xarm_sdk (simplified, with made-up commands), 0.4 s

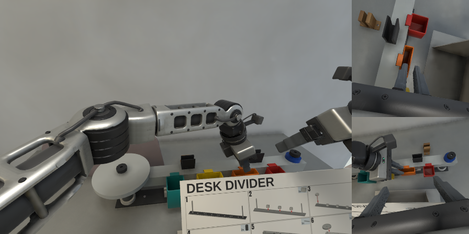R 440 -246 1065, 53 20 -82, 35 -94 0, 99. L 515 -170 919, 9 -41 -91, -97 -23 1, 14. Base. Head 6 26. Camera 131 10 1268, 89 9 -44, 10 -99 0
right.set_servo_cartesian([439.9, -246.2, 1065.2, 179.9, -34.7, 20.3])
right.set_gripper_position(762)
left.set_servo_cartesian([514.8, -170.3, 918.9, 179.6, -25.1, -76.8])
left.set_gripper_position(110)
base.move(0.0, 0.0, 0.0)
head.move(5.9, 26.0)

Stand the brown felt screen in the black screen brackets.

left.set_servo_cartesian([515.4, -162.1, 921.1, 179.5, -25.1, -76.8])
base.move(-0.2, 0.0, 0.0)
head.move(5.8, 26.0)
